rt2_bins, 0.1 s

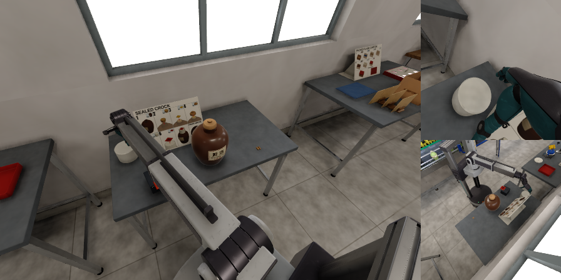R 891 7 171, -6 -1 -100, 100 2 -6, 93, tips 15 -28 111, 21 122 107, 4 124 110, -12 124 107, -30 118 84. Base. Head -42 45. Camera 15 117 885, 53 -47 -70, -67 -74 0

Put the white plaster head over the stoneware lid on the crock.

0 135 130 122 129 128 131 0 128 128 128 128 128 128 128 128 128 128 128 128 128 128 128 128 128 128 128 128
